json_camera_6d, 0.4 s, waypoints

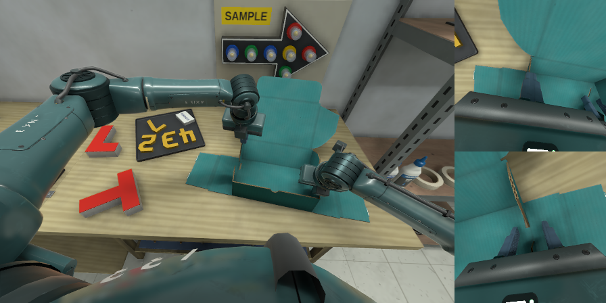R 264 96 589, 14 27 95, 96 20 -19, 47. L 53 -40 608, 8 44 90, 96 20 -19, 0. Base. Head 15 46. Camera 508, 0 -70 -72
{"right": {"position": [0.264, 0.096, 0.589], "rotation": [0.242, -0.942, 0.232, 0.961, 0.199, -0.193], "gripper": 0.047}, "left": {"position": [0.053, -0.040, 0.608], "rotation": [0.264, -0.876, 0.403, 0.961, 0.203, -0.189], "gripper": 0.000}, "base": [0.000, 0.000, 0.000], "head": [0.262, 0.803]}

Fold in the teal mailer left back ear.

{"right": {"position": [0.264, 0.101, 0.595], "rotation": [0.243, -0.941, 0.236, 0.960, 0.199, -0.196], "gripper": 0.040}, "left": {"position": [0.050, -0.021, 0.612], "rotation": [0.243, -0.872, 0.425, 0.968, 0.188, -0.169], "gripper": 0.000}, "base": [0.000, 0.000, 0.000], "head": [0.260, 0.802]}
